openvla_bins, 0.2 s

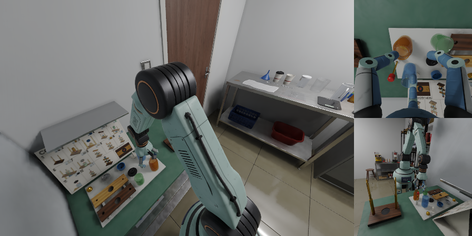R -180 244 709, -1 77 64, -95 19 -24, 68, tips 0 -42 147, 36 21 146, -36 21 146. Base. Camera 781, 0 -77 -64

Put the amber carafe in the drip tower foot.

134 124 129 128 129 129 123 128 128 128 128 128 128 128 128 128 128 128 128
